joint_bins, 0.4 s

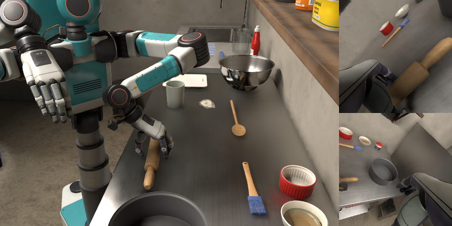R joints 116 64 -78 126 -96 93 -118, 447 -211 258, 0 0 -100, 100 0 0, 93, tips 15 -10 122, 21 103 119, 4 105 123, -13 105 119, -28 101 98. L joints 101 18 -106 113 69 -105 138, 464 40 19, -4 4 -100, -70 -71 0, 62, tips 15 -9 122, 21 -86 123, 4 -86 123, -13 -86 120, -28 -90 104. Torso joints 366. Camera 1106 -374 565, -71 53 -47, 60 80 -2

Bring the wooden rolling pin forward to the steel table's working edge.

128 128 128 128 128 128 128 255 128 128 128 128 128 128 128 128 128 128 128 128 128 128 128 183 127 114 136 174 147 126 171 128 128 128 128 128 128 128 128 128 128 128 128 128 129 128 128
